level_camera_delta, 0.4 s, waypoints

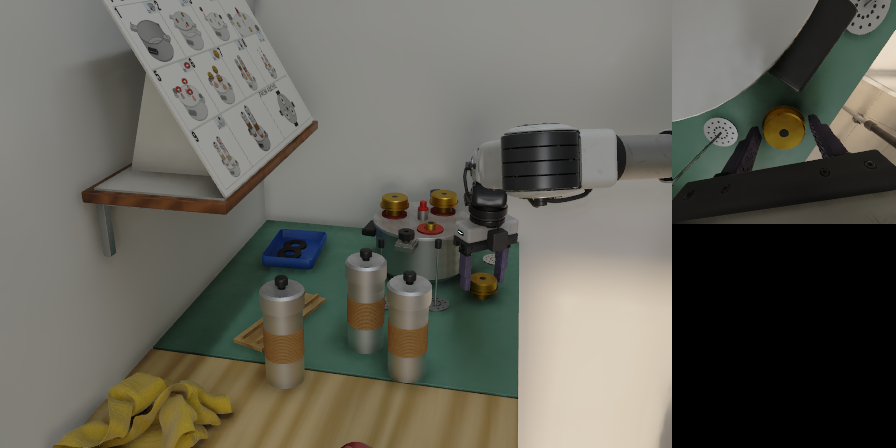R 272 599 1170, 0 100 1, 91 0 41, 66. Base. Camera 633, 0 38 92, 100 1 0

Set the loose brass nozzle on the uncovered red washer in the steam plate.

R500500500500500500460 B500500500
